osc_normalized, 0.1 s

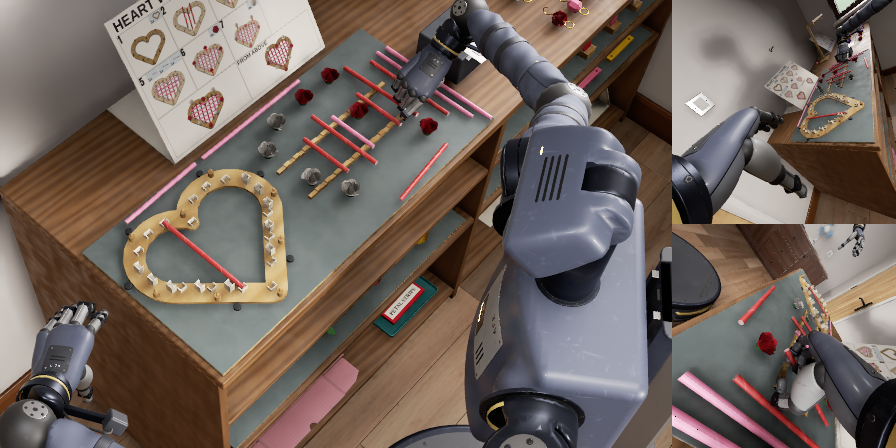R 254 -655 21, 26 0 -97, 42 90 11, 15, tips 17 26 106, 17 68 108, 6 43 74, -10 40 66, -21 39 59. L 660 70 247, -3 -40 -91, -5 91 -40, 96, tips 15 12 123, 21 -106 124, 4 -106 125, -13 -107 122, -28 -104 102. Camera 296 711 1621, 3 -56 -83, -99 -14 5

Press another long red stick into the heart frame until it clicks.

[0.000, 0.000, 0.000, 0.000, 0.000, 0.000, 0.51, -0.003, -0.022, 0.003, -0.003, 0.028, 0.002, 0.000, 0.000, 0.000, 0.000, 0.000, 0.000, 0.000, 0.000, 0.000, 0.000, 0.000, 0.000, 0.000, 0.000, 0.000, -1.00, 0.000, 0.000, 0.000, 0.000, 0.000, 0.000, 0.000, 0.000, 0.000, 0.000, 0.000, 0.000, 0.000, 0.000, 0.000]
